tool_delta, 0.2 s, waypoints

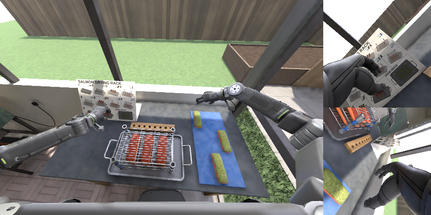R 270 500 478, -1 89 45, -100 -5 8, 64, tips 12 1 105, 20 78 106, 5 77 105, -8 34 55, -18 33 50. L -331 527 397, 1 92 39, -14 39 -91, 27, tips 12 -20 104, 20 -59 105, 6 -59 106, -8 -33 55, -18 -32 50. Base. Head 0 49. Camera 702, 0 75 66, 100 0 0

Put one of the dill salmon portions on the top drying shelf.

R509500516500500500499t500501500i500500500m500500500r500500500l500500500 L499501500500500500499t500500500r500500499l500500499 B500500500
